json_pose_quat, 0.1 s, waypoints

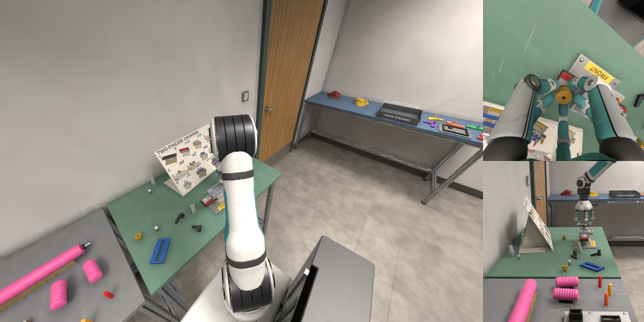R 448 -359 108, 0 0 -100, 47 88 0, 33, tips 0 -25 147, 23 -8 146, 15 20 147, -15 19 146, -23 -7 147. Base. Camera -7 116 771, 47 -62 -63, -80 -60 0
{"arm": {"position": [0.448, -0.359, 0.108], "rotation": [0.002, -0.241, -0.971, 0.001], "gripper": 0.033, "thumb": [0.000, -0.025, 0.147], "index": [0.023, -0.008, 0.146], "middle": [0.015, 0.020, 0.147], "ring": [-0.015, 0.019, 0.146], "little": [-0.023, -0.007, 0.147]}, "base": [0.000, 0.000, 0.000]}

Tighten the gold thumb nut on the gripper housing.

{"arm": {"rotation": [0.001, -0.243, -0.970, 0.001], "gripper": 0.034, "thumb": [0.000, -0.024, 0.146], "middle": [0.015, 0.020, 0.146], "ring": [-0.015, 0.020, 0.146], "little": [-0.023, -0.008, 0.147]}}
